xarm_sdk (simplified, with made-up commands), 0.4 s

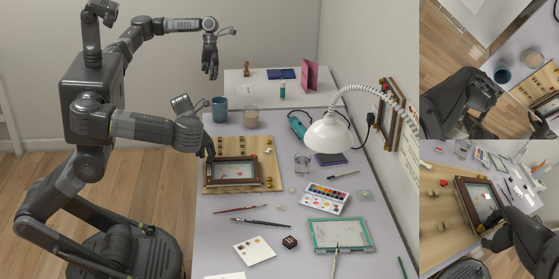R 396 -23 53, -1 0 -100, 65 -76 0, 32, tips 15 23 124, 24 70 125, 6 70 125, -10 40 66, -22 40 58. L 421 401 201, -9 -88 -47, -5 -46 88, 23, tips 15 -27 124, 24 -66 125, 6 -66 125, -10 -40 66, -21 -39 59. Base. Camera 513 -1607 1117, -5 85 -53, 100 3 -5
right.set_servo_cartesian([396.0, -23.1, 53.0, -179.7, 0.2, 40.2])
right.set_gripper_position(282)
right.move_thumb(14.9, 23.3, 123.9)
right.move_index(24.2, 70.1, 125.3)
right.move_middle(6.2, 70.2, 124.7)
right.move_ring(-9.7, 40.3, 65.9)
right.move_little(-21.8, 39.6, 58.5)
left.set_servo_cartesian([421.2, 401.4, 201.4, 117.9, -0.1, -6.0])
left.set_gripper_position(208)
left.move_thumb(15.1, -27.5, 124.2)
left.move_index(23.6, -65.9, 125.5)
left.move_middle(6.2, -65.9, 125.4)
left.move_ring(-9.7, -40.0, 65.8)
left.move_little(-21.1, -39.4, 59.2)
base.move(0.0, 0.0, 0.0)

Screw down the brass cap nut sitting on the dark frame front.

right.set_servo_cartesian([406.0, -16.6, 58.4, -179.7, 0.3, 54.7])
right.set_gripper_position(281)
right.move_thumb(14.6, 23.8, 124.0)
right.move_index(24.6, 69.6, 125.1)
right.move_middle(6.2, 70.3, 124.7)
right.move_ring(-9.7, 40.4, 66.0)
right.move_little(-20.8, 39.6, 59.2)
left.set_servo_cartesian([421.4, 401.3, 201.3, 117.9, 0.0, -6.0])
left.move_thumb(15.3, -27.1, 124.2)
left.move_middle(6.2, -66.0, 125.5)
left.move_little(-21.7, -39.5, 58.6)
base.move(0.1, 0.0, 0.0)
